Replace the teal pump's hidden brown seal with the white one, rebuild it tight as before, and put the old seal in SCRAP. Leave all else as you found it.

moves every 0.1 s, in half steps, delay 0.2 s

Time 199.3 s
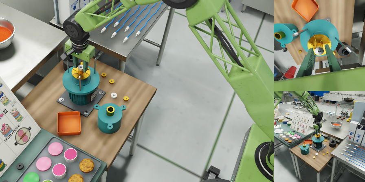C551 R468749468500600500416500555034e543606431

R500500500500580500500
R500500500500580500500
R500500500500580500500
R500500500501580499500
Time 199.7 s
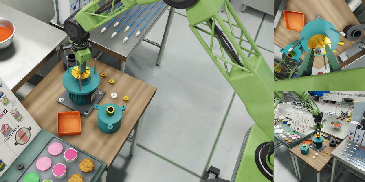C551 R468749468500600500464500593034e543606431

R500500500501564499500
R500500500500532500500
hold
R500500500
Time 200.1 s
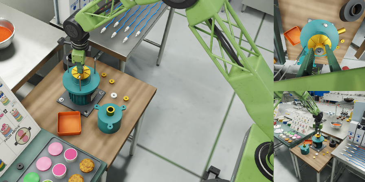C551 R468749468500600500507500600034e543606431

R499502499500500500466
hold
hold
hold
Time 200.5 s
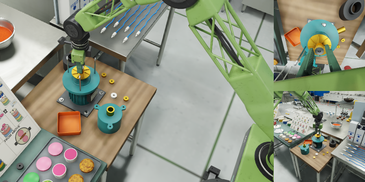C551 R468749468500600500508500600026e543606431

hold
hold
R500500500500484500500
R500500500500450500500
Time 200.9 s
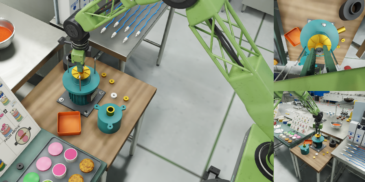C551 R468749468500600500508500600023e543606431

R500500500500426500500
R500500500500420500500
R500500500500420500500
R500500500500418500500
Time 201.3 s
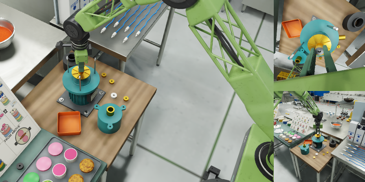C551 R468749468500600500461500592023e542606430

R500500500499418501500
R500500500499420501500
R501500501500420500500
R500500500500418500500
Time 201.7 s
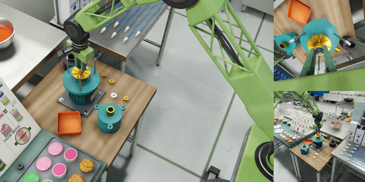C551 R468749468500600500415500552023e543605431

R500500500500418500500
R500500500500418500500
R500500500500418500500
R500500500500420500500
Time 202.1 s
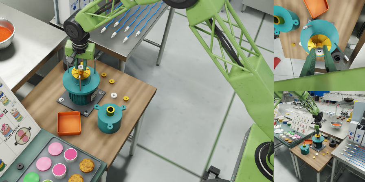C551 R468749468500600500400500492023e543605430

R500500500500420500500
R500500500500418500500
R500500500499418499500
R500500500499418499500
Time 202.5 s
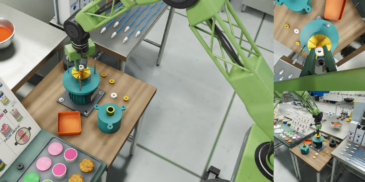C551 R468749468500600501424500436023e543605430

R499500501500418500500
R500500500499420501500
R500500500499420501500
R500500500500418500500
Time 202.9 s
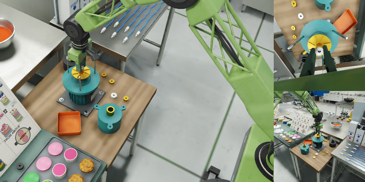C551 R468749468500600500475500403023e543605430

R500500500500418500500
R500500500500420500500
R500500500500420500500
R500500500500418500500
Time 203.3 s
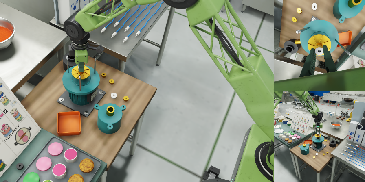C551 R468749468500600500536500407023e543605430

R500500500499418499500
R500502500499418499500
R500500500499420501500
R500496500499446501500
